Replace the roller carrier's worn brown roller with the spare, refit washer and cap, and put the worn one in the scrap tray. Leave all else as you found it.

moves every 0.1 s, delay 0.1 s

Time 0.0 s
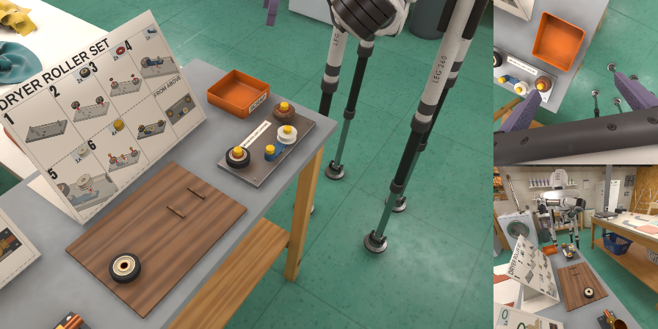C548 R510639501486598485497515599110e548592425

hold
B500501500
B501504499
B503508498
B504513496
B505517495
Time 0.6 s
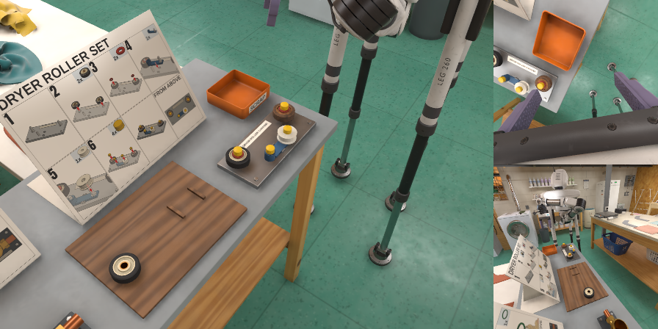C548 R511639500486598485498515599110e549592424

B506521495
B507524494
B508527493
B509530492
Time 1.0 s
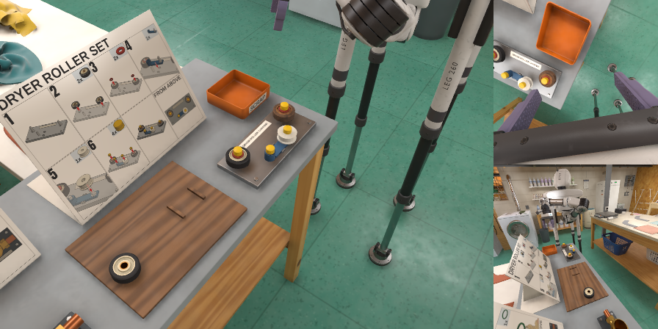C548 R516639494485598485499515599110e552592418

B510534491
B511537490
B512539489
B512540489
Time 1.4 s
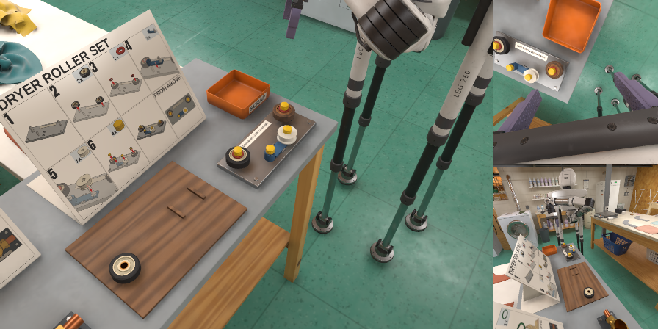C548 R524639485485598485502515599110e558592408

B513542489
B513543489
B513545488
B513545488
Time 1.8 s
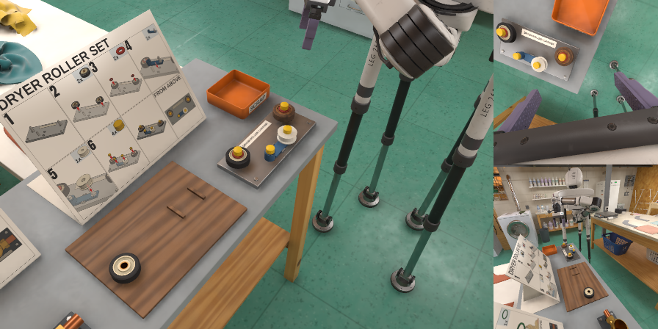C548 R533639473485598486505515599110e564592395

B514545488
B514545488
B514544488
B513543488
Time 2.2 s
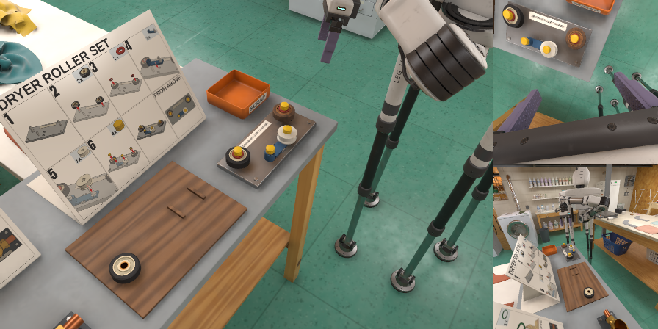C548 R542639460484598486509515598110e571592381

B512541489
B512540489
B511538490
B511535491
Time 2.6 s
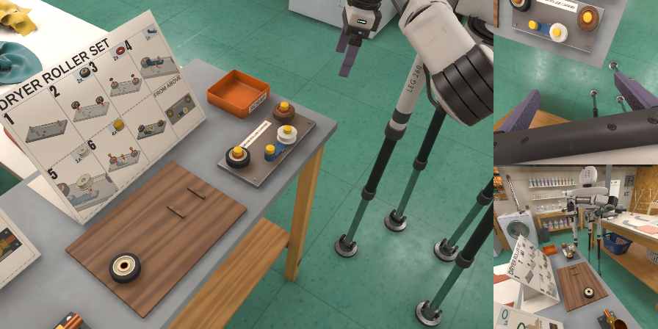C548 R551639448484598487512515598110e576592368

B510532492
B509529492
B507526493
B506522494
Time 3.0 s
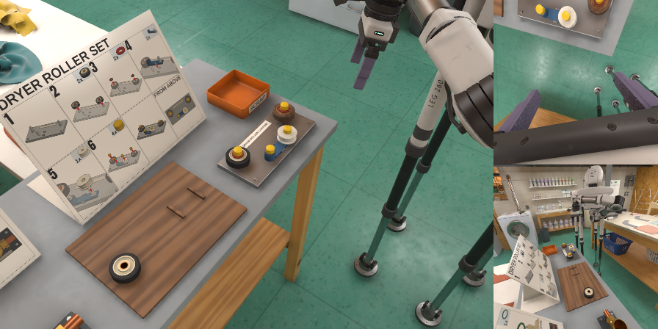C548 R557639438483598487514515598110e581592357

B505519495
B505515496
B504511497
B502506498
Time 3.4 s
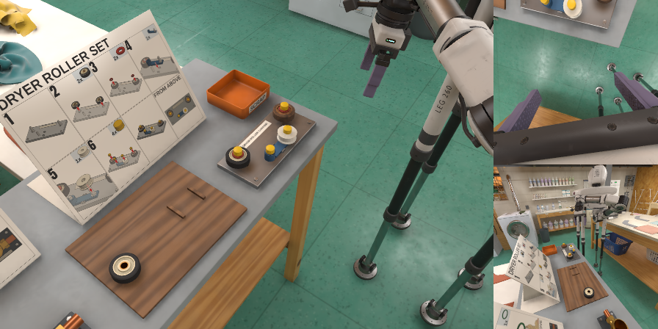C548 R560639432483598488516515598110e583592351

hold
hold
hold
hold
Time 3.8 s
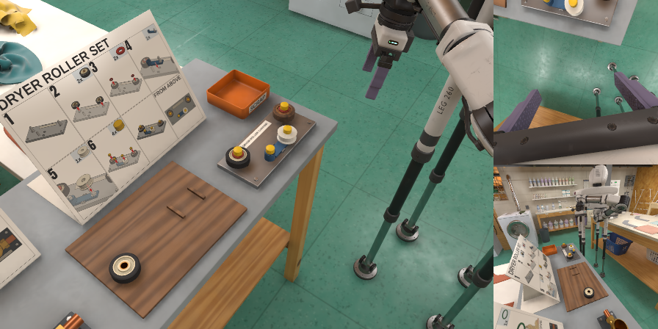C548 R561639431483598488516515598110e583592350

hold
R499501501500500500460
R492504506501502502460
R483508512503503505460
R473514519505505509500
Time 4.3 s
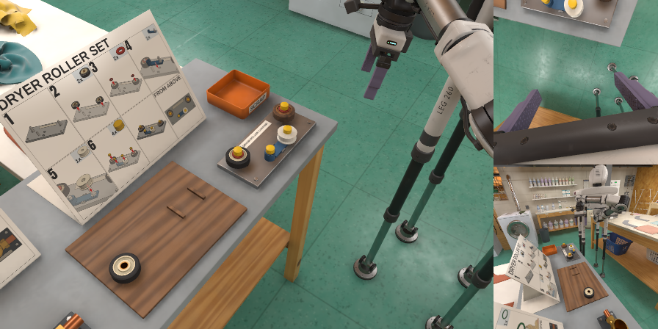C548 R560640432482598488517515597110e583592350

R465519525506507512460e477520507
R461523529507508514460e469533508
R460526530508508515470e474532506
R462527530509508516500e482527504
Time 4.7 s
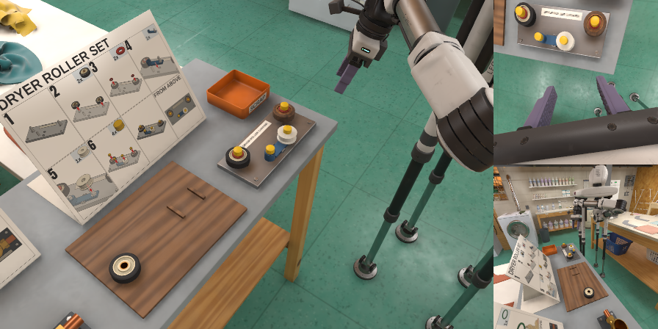C548 R546648442466594498524510597053e573600354

R465528530510508516500
R468529528510508515500
R472528525510508514500
R479524520509506512500
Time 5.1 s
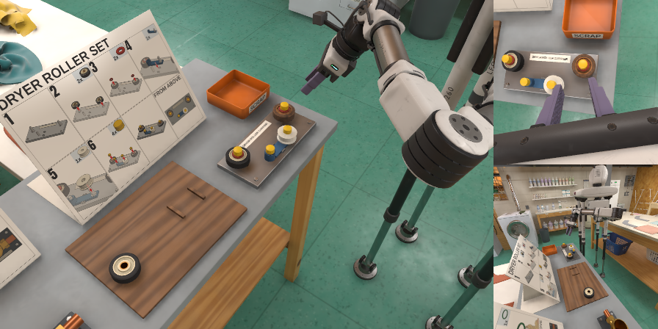C548 R531660454448584515533504594037e566611356

R486518515507504508500
R493510508504503505500
R498503503501501502500
hold
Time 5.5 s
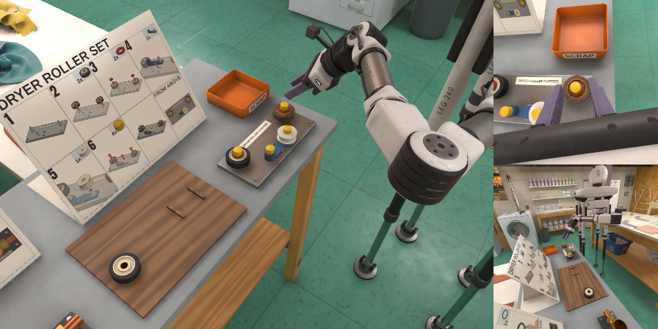C548 R524667460439575526539500592037e564620355

hold
R495507500
R491513500
R490516500
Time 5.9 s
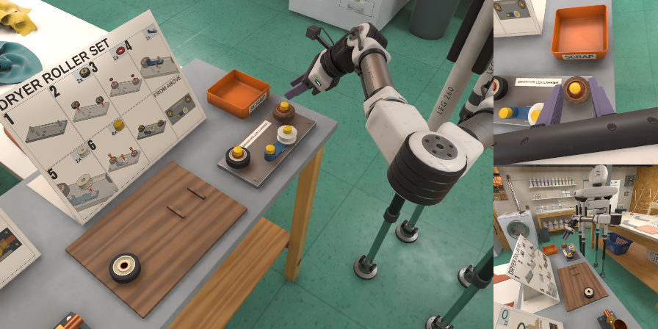C548 R523668461439575526539500592037e564621356

R492516500
R495515500
R498513500
R499511500
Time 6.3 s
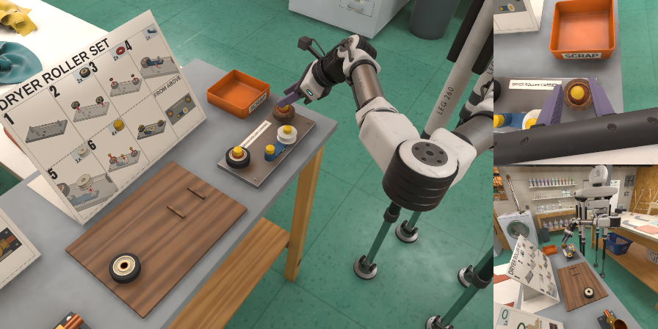C548 R520675461439575526539500592037e563625356

R500509500
R500505500
hold
hold
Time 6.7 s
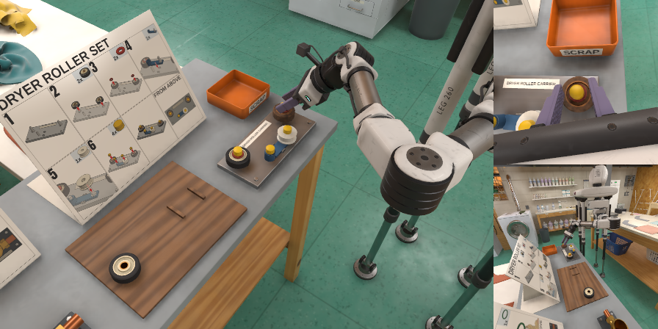C548 R519679461439575526539500592037e563627356

R500500500500500500463
hold
hold
hold
hold
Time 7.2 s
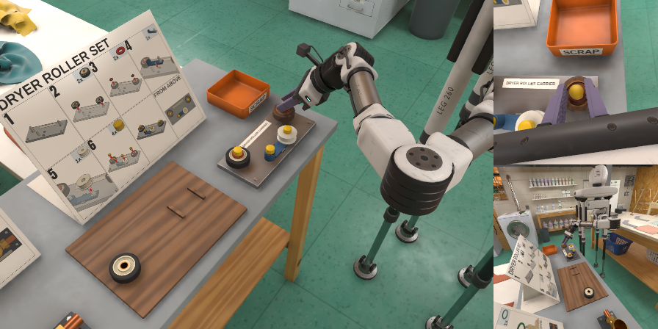C548 R520679461439575526539500592021e563627356

hold
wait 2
R500493500
R498485499
R490480496500499500500
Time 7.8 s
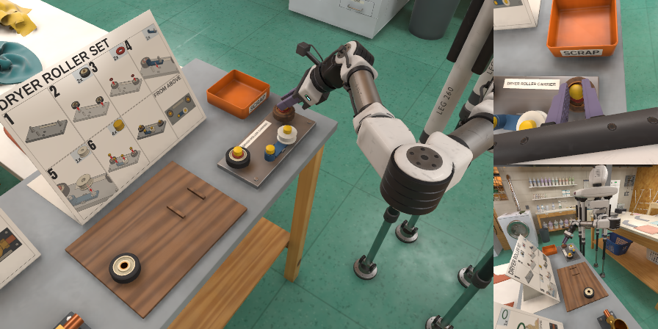C548 R519677461439575526539500592020e563627356

R479482492500497500500
R464487487500494500500
R452494483500493500500e500497500
R447502481500492500500e498501501
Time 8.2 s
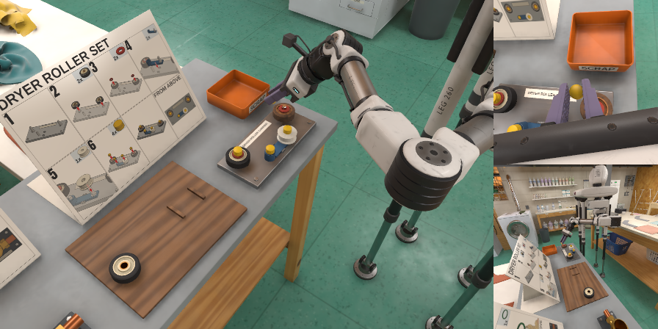C548 R508671456438575522534500594020e564623356

R449509481500492501500e496507503
R458523485500493501500e494514505
R469535489500495501500
R483537494
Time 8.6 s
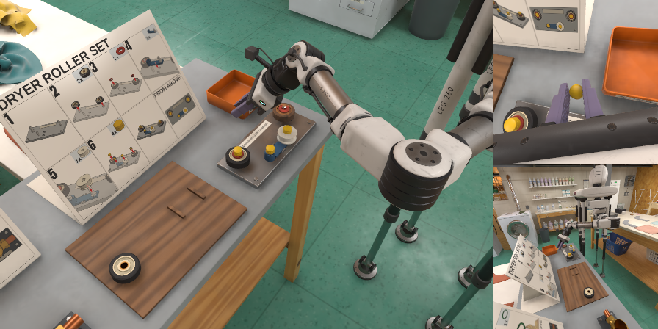C548 R488677449436575516524500597020e562626357

R494531497
R499522500500500500500
R500515501
R500509500
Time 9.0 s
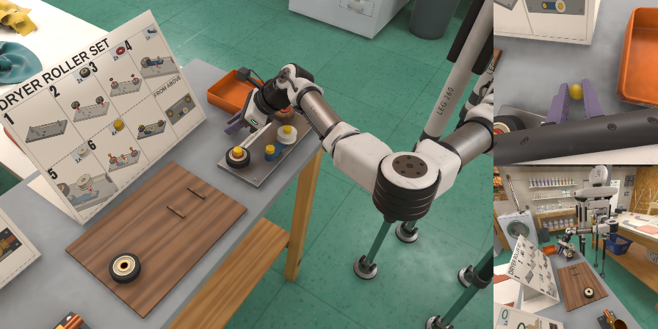C548 R485689448435575515523500597020e561634358

hold
R501501500
hold
R501501500500500499516
hold
R500501500500500500500
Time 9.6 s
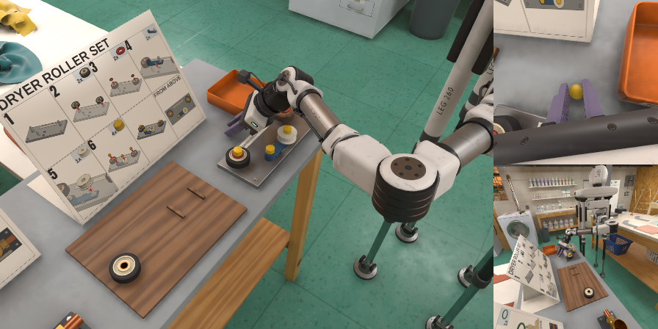C548 R485690448435575515523500597020e561635358

hold
hold
hold
R500492500
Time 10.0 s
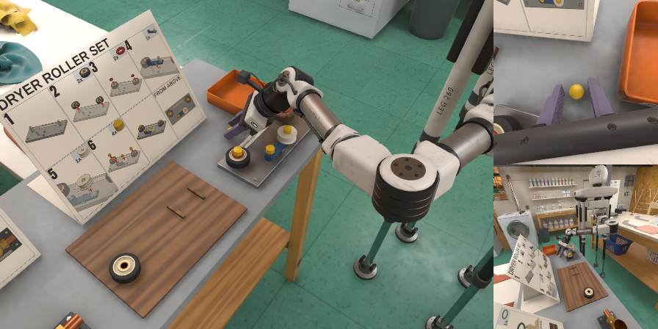C548 R485690448435575515523500597036e561635358

R500482500
R501474501
R505471501500500500538
R513466504500502500500e504478497
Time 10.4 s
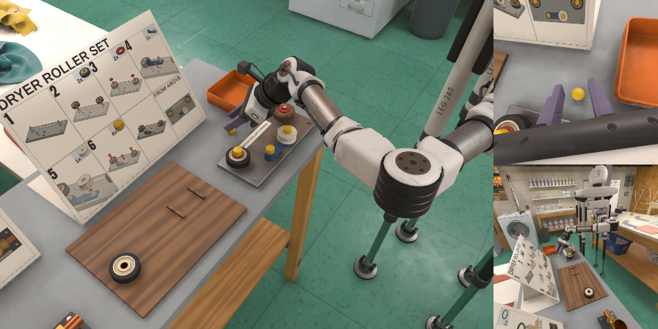C548 R486682448435575515523500597036e561632358

R523464506500503500500e506475496
R535472509500504500500
R543483512500505500500
R547493513500506500500
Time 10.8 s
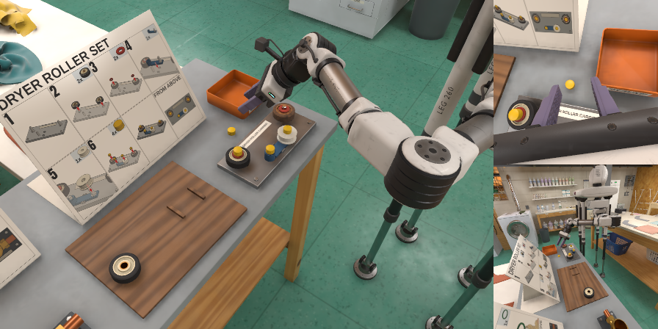C548 R498669451436574518527500596052e563623356

R549499514500506499500
R546505513500506499500
R540508511500505500500
R528512508500504500500
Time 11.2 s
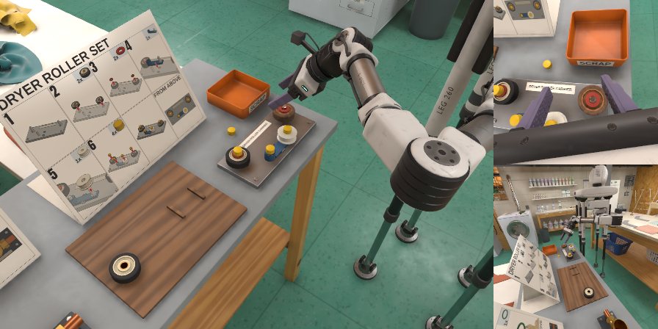C548 R517669457438575524535500593074e565622354

R517513505
R507509503
R502503501
hold
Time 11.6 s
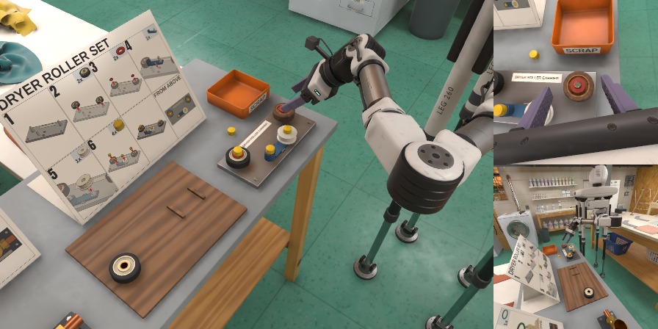C548 R524673459438574525538500593074e564624355

hold
R496506502e498500502
R492512504
R491515504
R493515503
